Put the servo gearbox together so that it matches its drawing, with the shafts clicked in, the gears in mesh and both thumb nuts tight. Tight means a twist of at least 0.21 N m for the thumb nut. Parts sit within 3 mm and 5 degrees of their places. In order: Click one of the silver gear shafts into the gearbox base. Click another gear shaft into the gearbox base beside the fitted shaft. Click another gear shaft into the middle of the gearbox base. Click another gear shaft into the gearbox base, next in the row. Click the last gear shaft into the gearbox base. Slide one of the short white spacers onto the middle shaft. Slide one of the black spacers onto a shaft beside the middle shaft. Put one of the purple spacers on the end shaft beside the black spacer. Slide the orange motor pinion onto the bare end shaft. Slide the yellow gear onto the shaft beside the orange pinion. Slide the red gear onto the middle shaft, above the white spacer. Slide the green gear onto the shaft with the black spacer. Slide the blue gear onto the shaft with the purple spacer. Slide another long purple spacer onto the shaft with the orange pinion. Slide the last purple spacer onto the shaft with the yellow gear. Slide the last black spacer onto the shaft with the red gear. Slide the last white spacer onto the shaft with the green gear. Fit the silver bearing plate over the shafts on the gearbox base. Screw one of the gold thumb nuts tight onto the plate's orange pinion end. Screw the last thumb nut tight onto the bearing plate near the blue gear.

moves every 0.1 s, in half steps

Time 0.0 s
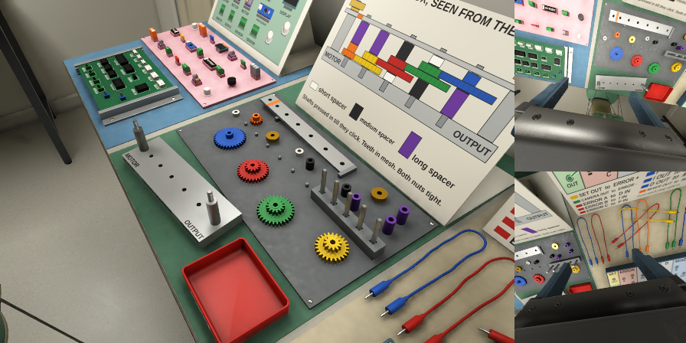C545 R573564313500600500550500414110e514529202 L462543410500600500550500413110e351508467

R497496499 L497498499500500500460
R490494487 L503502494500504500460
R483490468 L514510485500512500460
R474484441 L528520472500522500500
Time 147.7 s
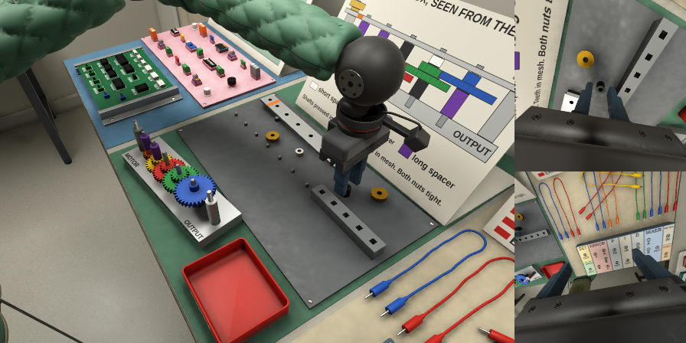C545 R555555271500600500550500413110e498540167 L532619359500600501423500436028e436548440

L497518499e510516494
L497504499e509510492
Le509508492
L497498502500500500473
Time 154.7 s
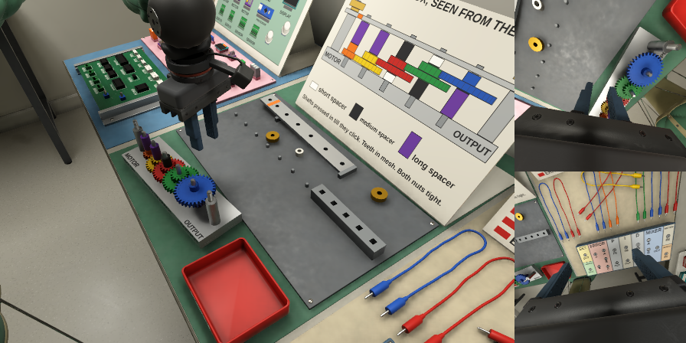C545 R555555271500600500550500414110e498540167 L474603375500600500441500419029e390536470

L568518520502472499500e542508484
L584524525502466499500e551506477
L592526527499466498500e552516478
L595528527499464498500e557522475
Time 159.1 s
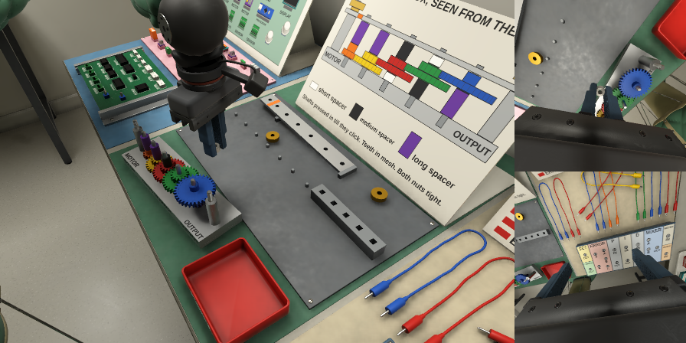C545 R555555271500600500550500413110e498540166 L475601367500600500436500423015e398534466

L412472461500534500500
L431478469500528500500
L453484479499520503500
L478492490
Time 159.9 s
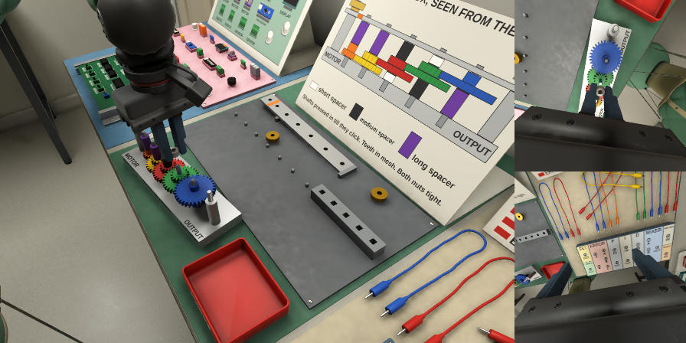C545 R555555271500600500550500414110e498540167 L462597361500600500423500436015e394532467

hold
hold
L498512501
L498526501
L498524501
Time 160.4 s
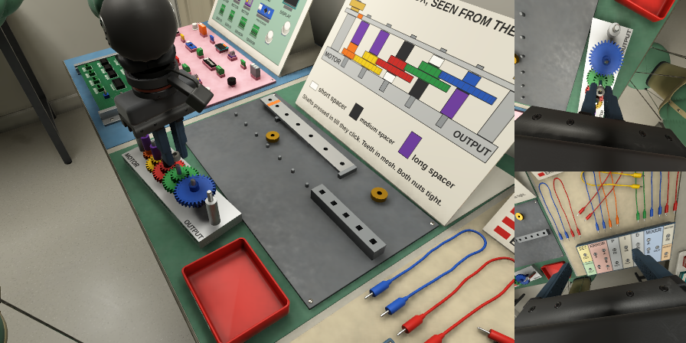C545 R555555271500600500550500413110e498540166 L462601361500600500423500436015e395534467

L497518499
L496518500
L496520500e511512498
L497520499e511510498
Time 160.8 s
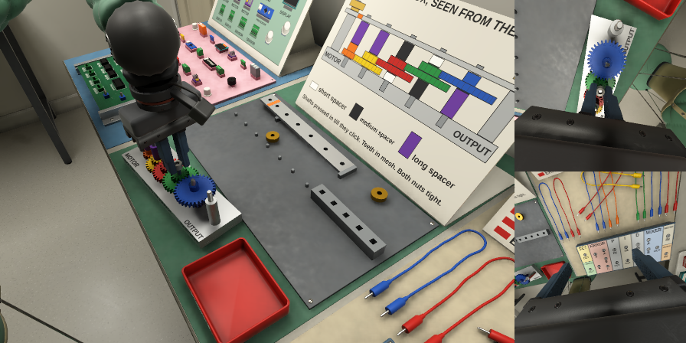C545 R555555271500600500550500413110e498540166 L462605361500600500423500436015e396536468

L498518501
L498510501
hold
hold
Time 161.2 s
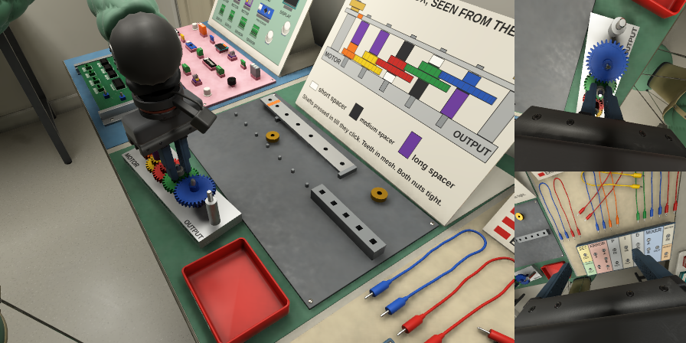C545 R555555271500600500550500414110e498540167 L462608361500600500423500436015e396537468

L498498501
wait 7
L498498501500500500514
hold
hold
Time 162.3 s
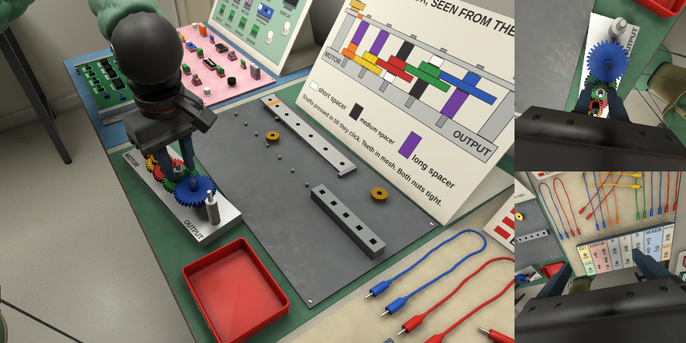C545 R555555271500600500550500413110e498540167 L462608361500600500423500436029e396537468

hold
L496492500
L496478500
L498464501
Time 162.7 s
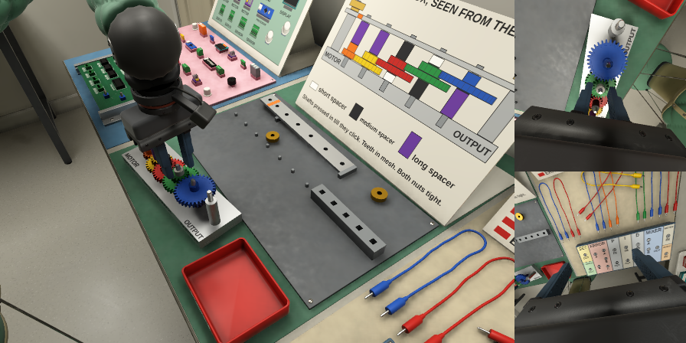C545 R555555271500600500550500413110e498540166 L462605361500600500423500436029e396536468

L508462509
L523468519500502500520
L545486536500504500500e504510502
L564500548500504500500e510516501
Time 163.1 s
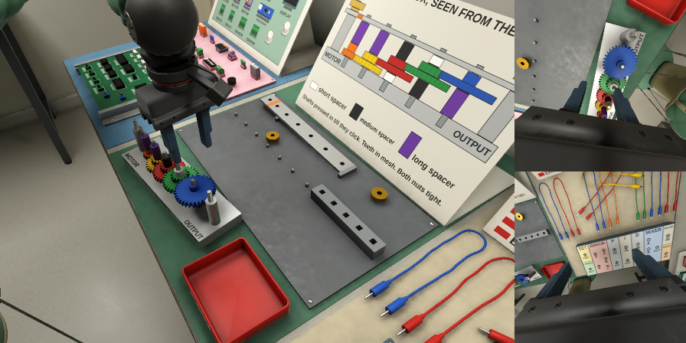C545 R555555271500600500550500413110e498540167 L469600367499600500422500437049e395535468

L572510555500504500500e514526504
L574516558499506498500e516534504
L574520558501506497500e522534501
L574522558502506499500e527528495
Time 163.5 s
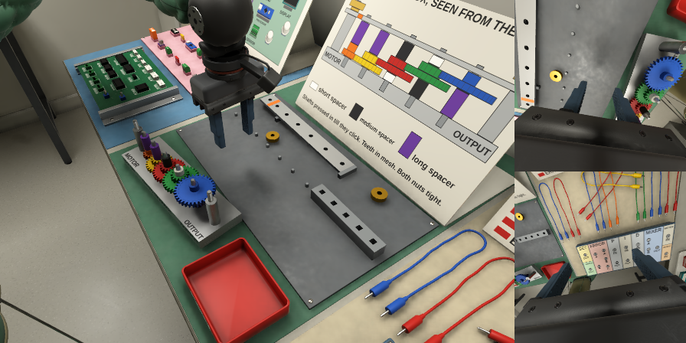C545 R555555272500600500550500413110e498540166 L487605380500600500419500441049e397541469

L573520557502504499500e529530494
L576520557501504497500e531532493
L576522557501506497500e533528490
L573522557500506500500e535528489
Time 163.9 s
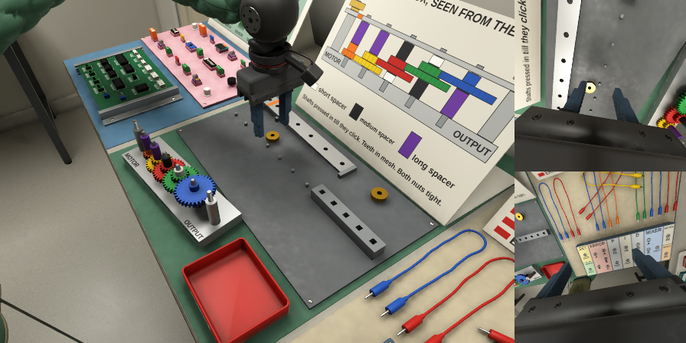C545 R555555271500600500550500413110e498540166 L503610392499600500417500444049e401546468

L573522557500506500500e538530487
L567518551501504497500e537524485
L551514539501504497500e531520486
L532508527
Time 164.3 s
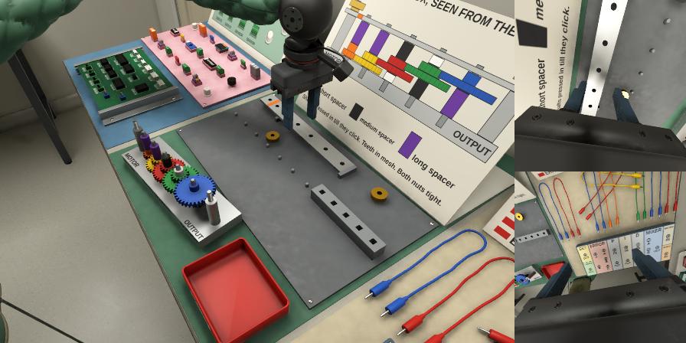C545 R555555271500600500550500414110e498540166 L517614402499600500415499447049e407550466

L513502511
L501498502
hold
hold
hold
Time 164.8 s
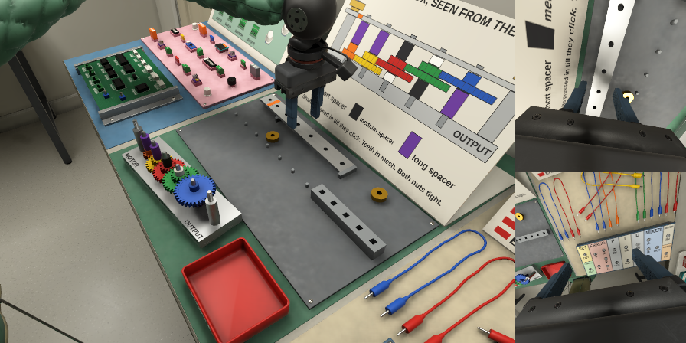C545 R555555271500600500550500413110e498540166 L518614403500600500415500447049e408550465

hold
hold
L496510500505500501500
L496526500509500504500
L498532501508500505500
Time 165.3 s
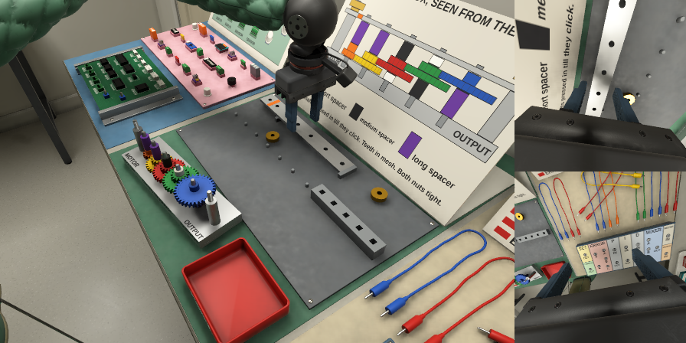C545 R555555271500600500550500413110e498540166 L518617403498600504415501447049e409551465

L498528501
L498514501
hold
L496496500
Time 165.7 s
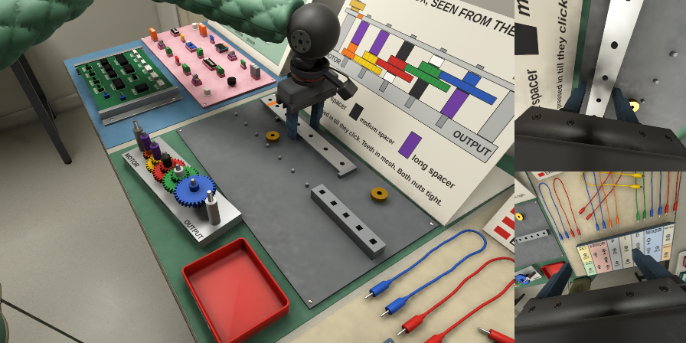C545 R555555272500600500550500414110e498540166 L518622403497600505415500447049e410553464

L496496500499500498460
L498498501499500498460
L498498501500500500460
L498498501500500500460
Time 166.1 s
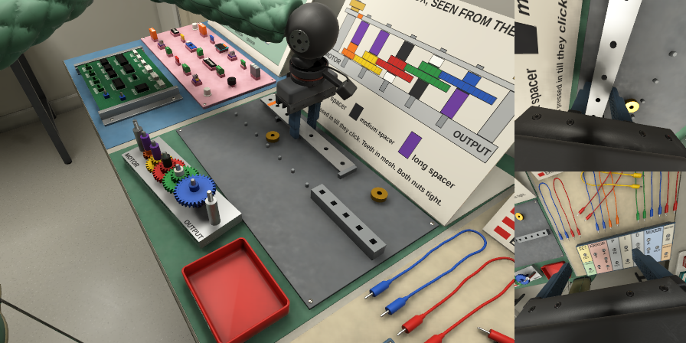C545 R555555271500600500550500413110e498540166 L518622403498600505415500447034e410553464

hold
hold
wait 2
L497480499e509492492
L495462499e507484491
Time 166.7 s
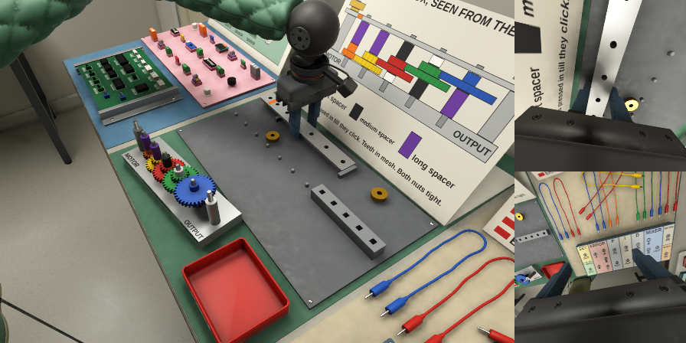C545 R555555272500600500550500414110e498540166 L518619403498600505415500447034e410552464

L483450491e500482496
L468448484497498499500e491484501
L446448472496496498500e479484508
L427454459496496498500e472484512
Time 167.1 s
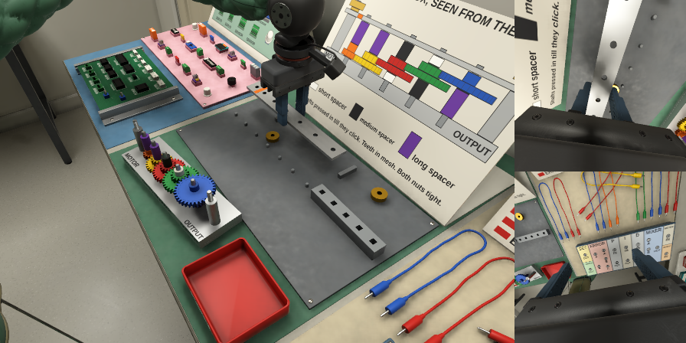C545 R555555271500600500550500414110e498540166 L509609398499600503416501445034e405546466

L420458455495494499500e469486514
L420460455495494499500e470488513
L427468459497496499500e477490509
L440474466498496501500e488488503
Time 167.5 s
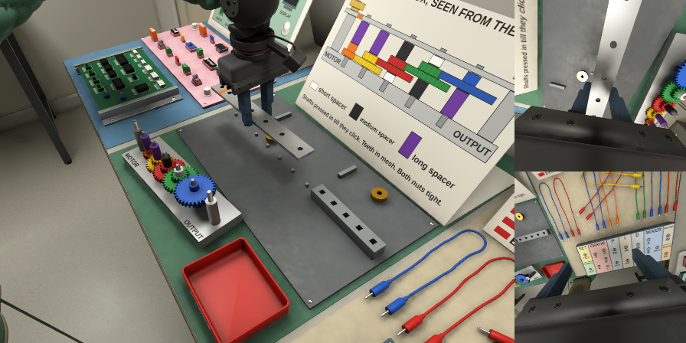C545 R555554271500600500550500413110e498540166 L493602388500600501419501442034e397542469

L449482472498496501500
L449482472500496500500
L432482464500496500500
L418482456498494501500e481486504
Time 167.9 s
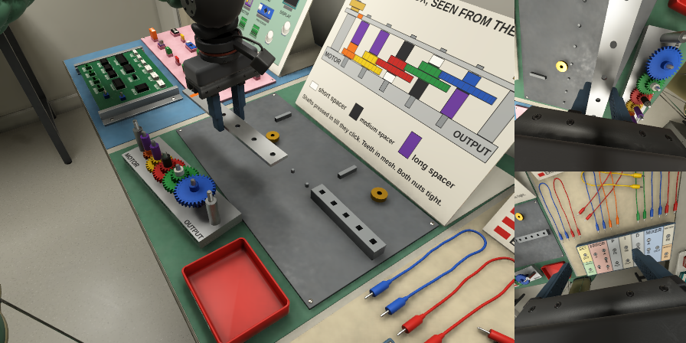C545 R555555272500600500550500414110e498540166 L480599381500600501421501439034e392539470

L414486453498494501500e482484501
L417488454500494500500e487486501
L436494466e494496501
L457494479498498501500e499498498
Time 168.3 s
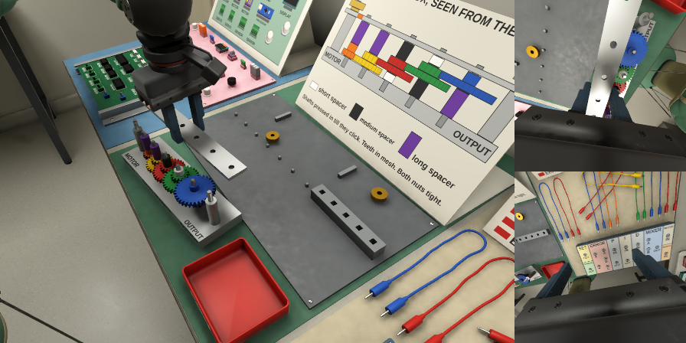C545 R555554271500600500550500413110e498540166 L466597373501600501423501436034e387535471

L478496490
hold
hold
hold
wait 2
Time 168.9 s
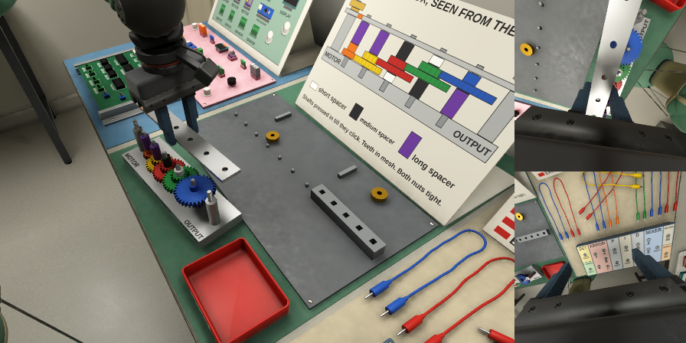C545 R555555271500600500550500413110e498540166 L463597372500600500423500436034e386535471

hold
L486500492
L475504482
L471506478
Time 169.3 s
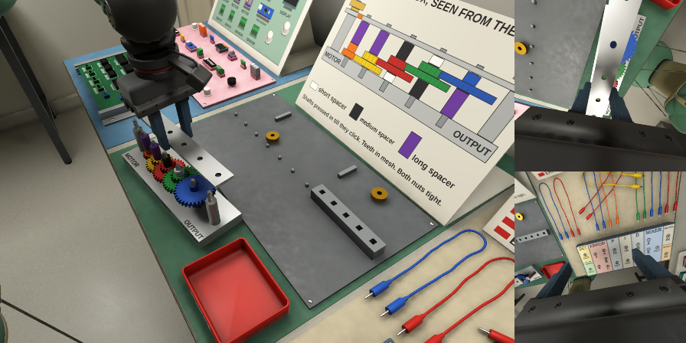C545 R555555271500600500550500413110e498540166 L460598369500600500423500436034e387535471

L472506480
L480512486
L491516493
L495514499
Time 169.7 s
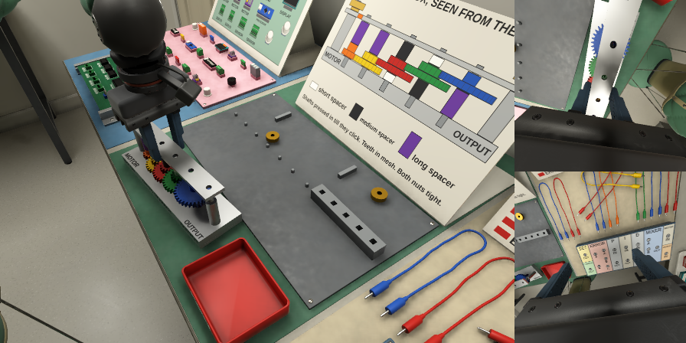C545 R555555271500600500550500413110e498540166 L457601366500600500423500436034e388536471

L496510500e508504498
L498504501
hold
hold
hold
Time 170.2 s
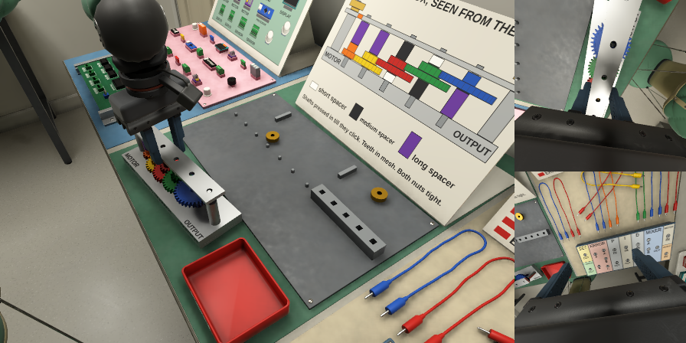C545 R555555271500600500550500413110e498540166 L457602366500600500423500436034e388535471

L496502500
L496508500
L498510501
L498510501
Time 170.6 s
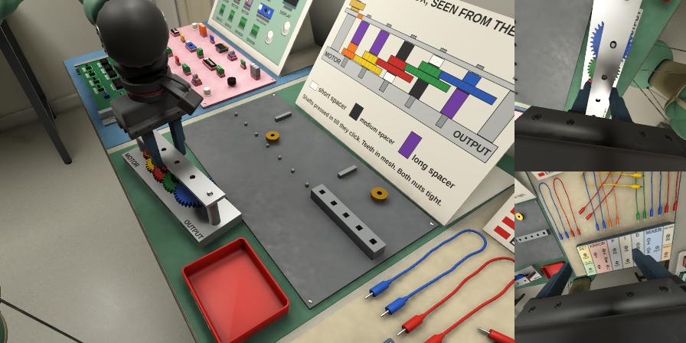C545 R555555271500600500550500413110e498540166 L457605367500600500423500436034e388536471

L497510499
L497508499
hold
L497498502
hold
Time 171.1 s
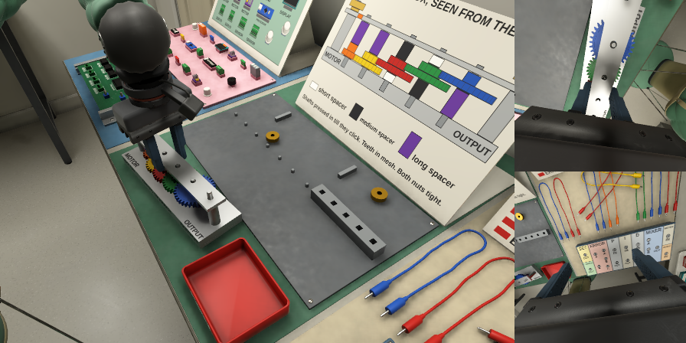C545 R555555271500600500550500413110e498540166 L457606367500600500423500436034e389538471

hold
L498500501500500500513
hold
hold
L497498499
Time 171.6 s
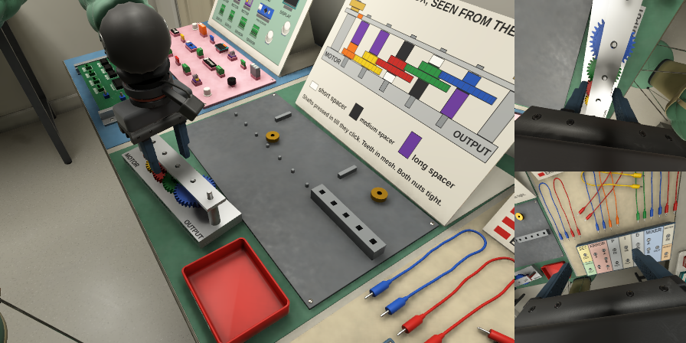C545 R555555271500600500550500413110e498540166 L457607367500600500423500436047e389538472

L497494499
L497478499
L498462501500498500500
L503460505500496500500
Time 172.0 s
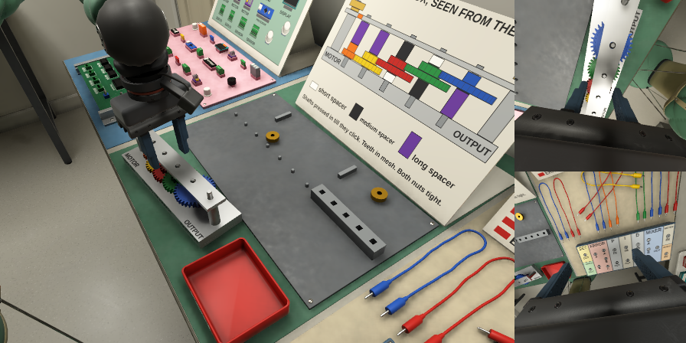C545 R555555271500600500550500414110e498540166 L457603366500600500424500435047e388536471

L508470509500494500494
L511484510500488500500e501492495
L514494512500480500500
L523500519500472500500
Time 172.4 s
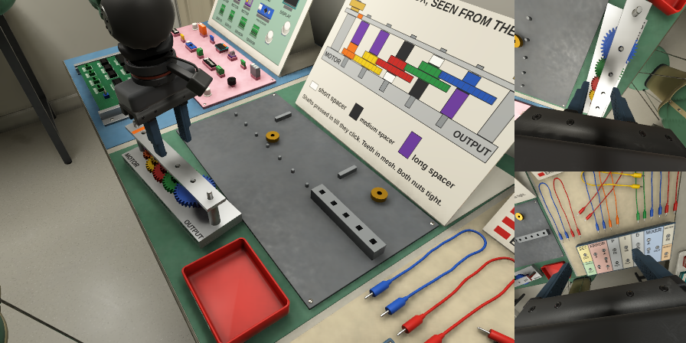C545 R555555271500600500550500413110e498540167 L460599369500600500430500428041e387534471

L531504526500468500500
L535506528500464500500
L534508526502464499500
L529506522502472499500e511498496
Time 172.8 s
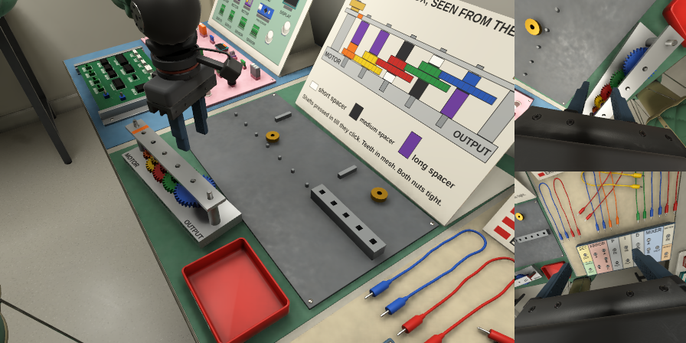C545 R555555272500600500550500413110e498540167 L468601374499600500451500413041e388534471

L523504519499476498500
L524504521499476498500
L528510523500474500500
L533510525500470500500
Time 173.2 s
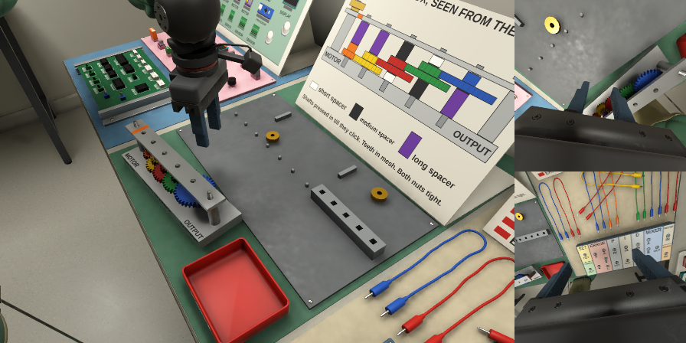C545 R555555271500600500550500413110e498540166 L474603379499600500469500405041e389534470

L533510525502466499500
L534512526502464499500e514502496
L532514527499464498500e515502494
L535512528499464498500e518508494
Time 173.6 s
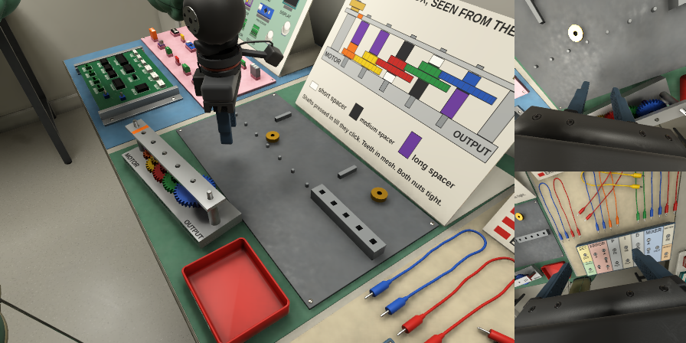C545 R555555271500600500550500413110e498540166 L483606384500600500495500400041e390534469

L536514530500462500500e522510494
L535514528500464500500
L537514527502464499500
L537514527502464499500
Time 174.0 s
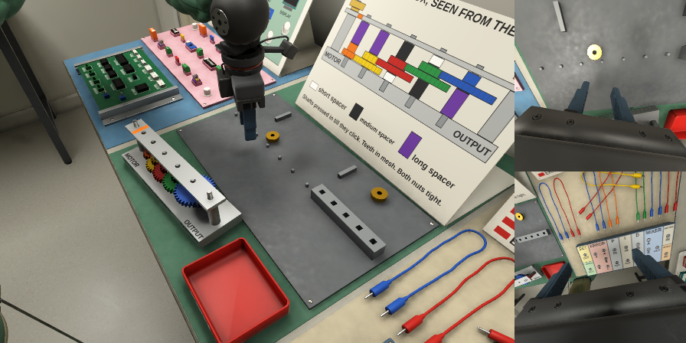C545 R555555271500600500550500413110e498540166 L491610391499600500523500403041e393536468

L535514528499464498500
L533512529499464498500
L533512529500466500500e524508490
L526510520502474499500e523502488
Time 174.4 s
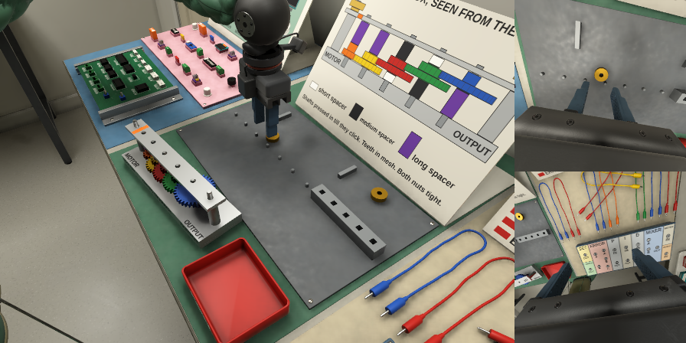C545 R555555272500600500550500413110e498540166 L499613397499600500548500412041e396537467

L517506513502482499500e520504491
L508500505499490498500
hold
L497498502500500500500
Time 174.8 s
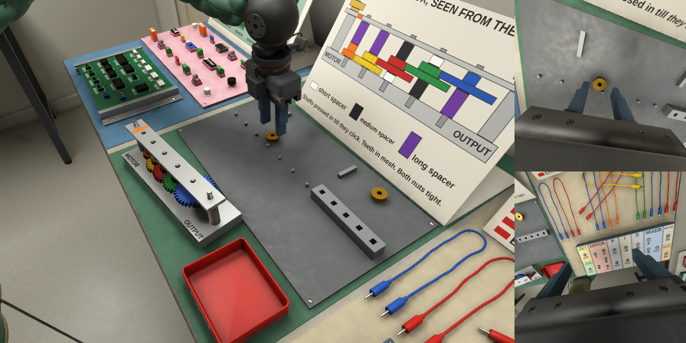C545 R555555271500600500550500413110e498540166 L502614398500600500556500417041e397537467

hold
hold
hold
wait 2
L497512499
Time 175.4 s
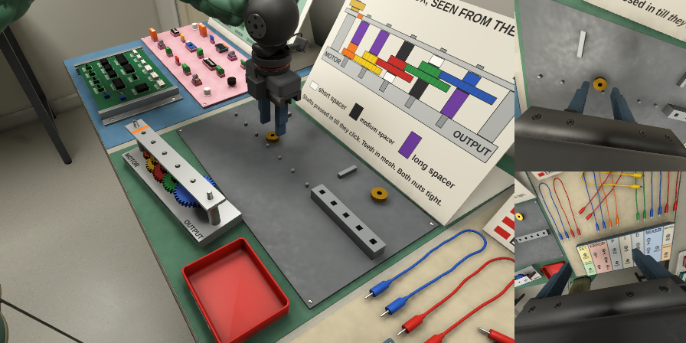C545 R555555271500600500550500413110e498540166 L502614398499600500556500417041e398537467

L497526499
L498528501
L497524502
L496514500
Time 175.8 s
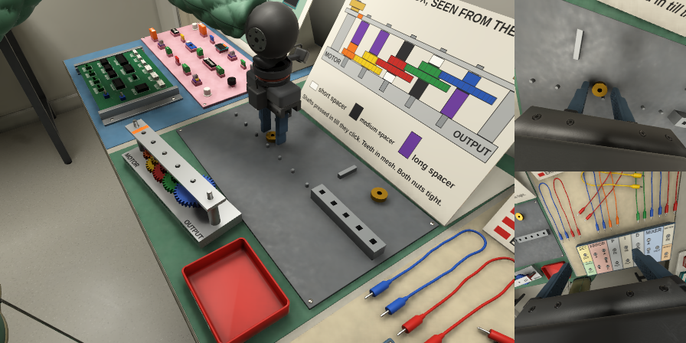C545 R555555271500600500550500413110e498540166 L502621398499600500556500417041e399540467

hold
hold
L498496501500500500460
hold
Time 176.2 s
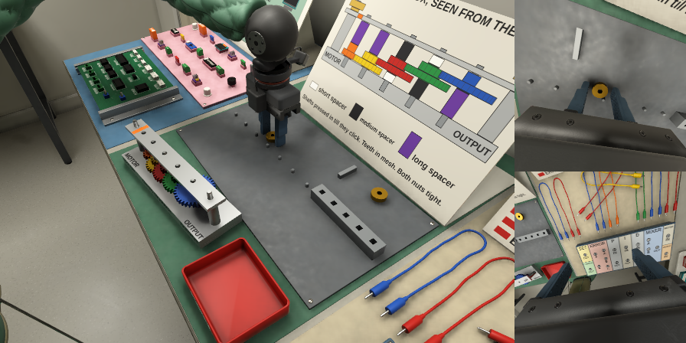C545 R555555271500600500550500413110e498540166 L502621398499600500556500417041e399540467

L498498501
hold
hold
hold
L498480501
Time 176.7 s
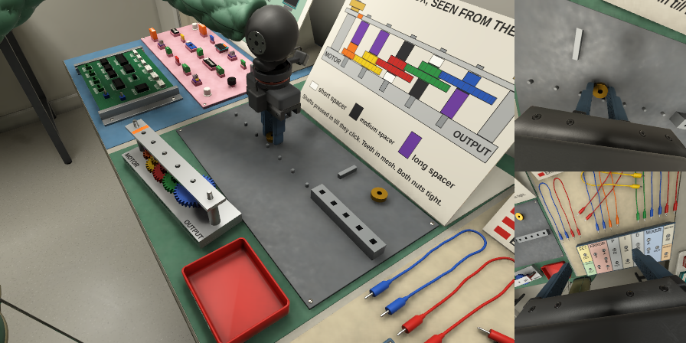C545 R555555271500600500550500413110e498540166 L502621398499600500556501417025e399540467

L496464500e503486494
L487456498499498498500e497480495
L477458497500492500500
L467468499500482500500
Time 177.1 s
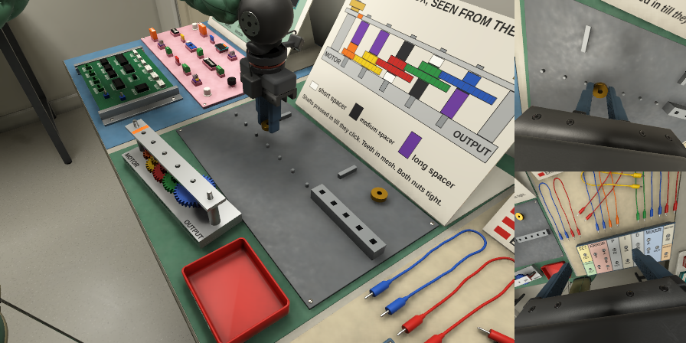C545 R555555271500600500550500414110e498540166 L499612398499600500560500420025e396536467

L457478498500474500500
L446480495500468500500
L439478494500464500500
L436478494500464500500e465482507
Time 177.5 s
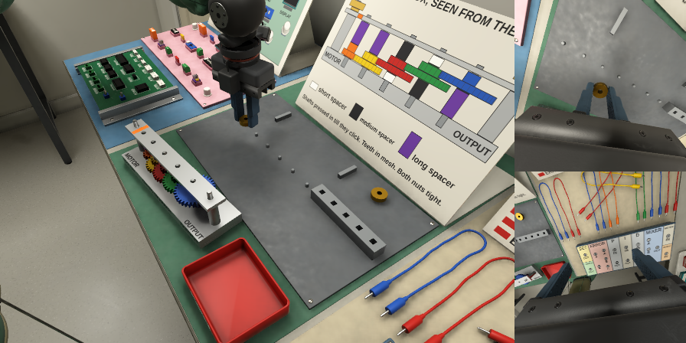C545 R555555271500600500550500413110e498540166 L488609397500600500578500437025e388532470

L436476494500462500500e462480506
L435476492500462500500e464482505
L434476495498464501500e464486505
L436478494498464501500
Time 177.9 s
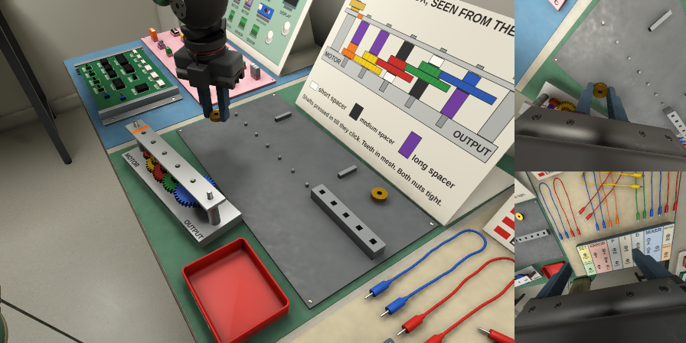C545 R555555271500600500550500413110e498540166 L474604395500600500592500461025e377527472

L436478494500464500500
L436478494501464502500
L434476495498464501500
L436478494498464501500e456486505
